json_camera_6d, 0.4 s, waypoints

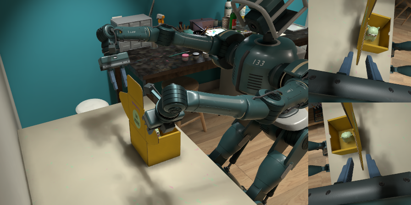R -130 -67 1238, 26 96 3, -89 25 -38, 32. L 6 82 1006, -22 44 87, 90 -26 36, 32. Base. Camera 794, -3 -87 -50
{"right": {"position": [-0.130, -0.067, 1.238], "rotation": [0.370, -0.075, -0.926, -0.891, 0.253, -0.376], "gripper": 0.032}, "left": {"position": [0.006, 0.082, 1.006], "rotation": [-0.384, -0.859, 0.337, 0.897, -0.261, 0.356], "gripper": 0.032}, "base": [0.000, 0.000, 0.000]}

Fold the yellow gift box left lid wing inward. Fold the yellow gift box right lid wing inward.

{"right": {"position": [-0.119, -0.023, 1.240], "rotation": [0.369, -0.075, -0.926, -0.891, 0.253, -0.376], "gripper": 0.020}, "left": {"position": [-0.004, 0.101, 1.046], "rotation": [-0.384, -0.860, 0.337, 0.897, -0.260, 0.357], "gripper": 0.020}, "base": [0.000, 0.000, 0.000]}
